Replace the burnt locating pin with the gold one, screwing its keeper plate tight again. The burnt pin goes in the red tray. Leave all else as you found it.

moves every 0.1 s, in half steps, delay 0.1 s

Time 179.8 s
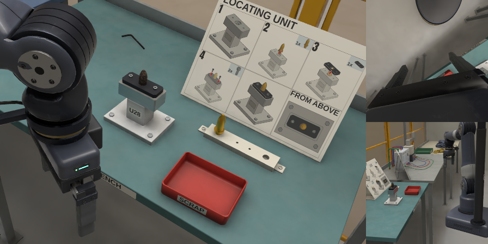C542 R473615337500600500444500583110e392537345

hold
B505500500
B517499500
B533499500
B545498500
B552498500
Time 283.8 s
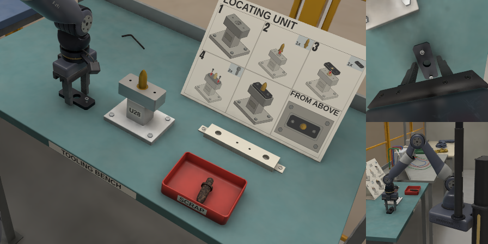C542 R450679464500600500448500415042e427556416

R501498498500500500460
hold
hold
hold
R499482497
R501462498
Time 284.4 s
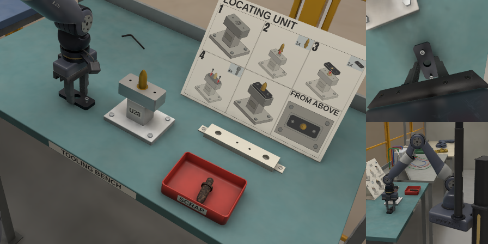C542 R450678464500600500448500415039e426555415

R507438497
R517418492
R533398485
R548390480
R563392475
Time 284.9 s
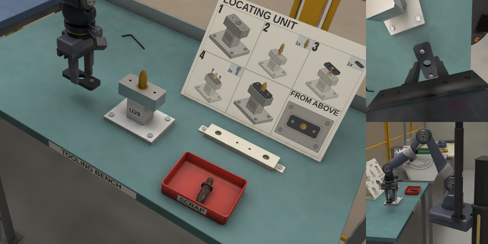C542 R458652461500600500448500415039e423547403

R574400473
R584412468
R592428466
R596452463
R593478464
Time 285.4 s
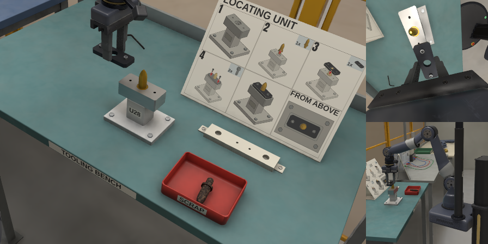C542 R480634453500600500448500415039e428545395

R576500470
R554510477
R529516488
R509518496
R499512497
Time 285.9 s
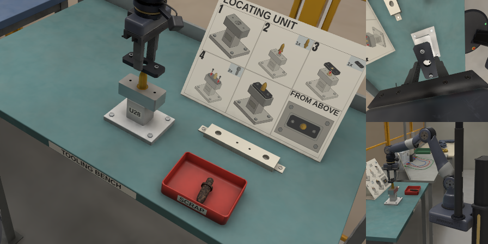C542 R493637449500600500448500415039e435548396

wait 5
R498496499
hold
hold
hold
R499508497
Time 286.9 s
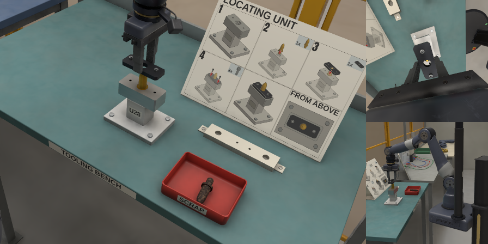C542 R493637449500600500448500415039e435548396

R501520498
R501526498
R501526498
R498526499
R498526499
